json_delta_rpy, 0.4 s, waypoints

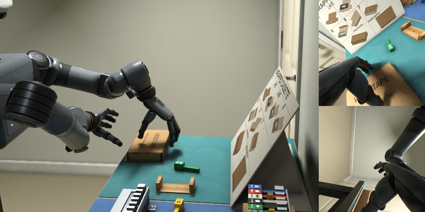R 401 119 46, 72 39 -57, -39 91 13, 96, tips 17 -32 110, 31 125 111, 6 126 112, -20 126 108. L 545 64 53, -23 -1 -97, -97 -2 23, 87, tips 17 5 124, 28 -98 125, 6 -99 125, -17 -99 121. Camera 754 -1203 560, -15 94 -30, 99 14 -5

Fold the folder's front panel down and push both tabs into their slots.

{"right": {"position": {"x": 27.7, "y": -95.7, "z": 56.0}, "rotation": {"roll": 0.4, "pitch": 4.8, "yaw": -7.6}, "thumb": {"thumb_x": -0.4, "thumb_y": 0.4, "thumb_z": 0.1}, "index": {"index_x": -0.1, "index_y": 0.1, "index_z": -0.1}, "middle": {"middle_x": 0.0, "middle_y": 0.8, "middle_z": 0.1}, "ring": {"ring_x": 0.2, "ring_y": 0.2, "ring_z": -0.1}}, "left": {"position": {"x": -13.9, "y": 81.6, "z": 60.3}, "rotation": {"roll": -1.6, "pitch": -20.9, "yaw": -11.9}, "thumb": {"thumb_x": 0.5, "thumb_y": 0.5, "thumb_z": -0.3}, "index": {"index_x": -0.2, "index_y": 0.8, "index_z": 0.0}, "middle": {"middle_x": 0.0, "middle_y": -0.2, "middle_z": 0.0}, "ring": {"ring_x": -0.1, "ring_y": 0.2, "ring_z": 0.0}}}
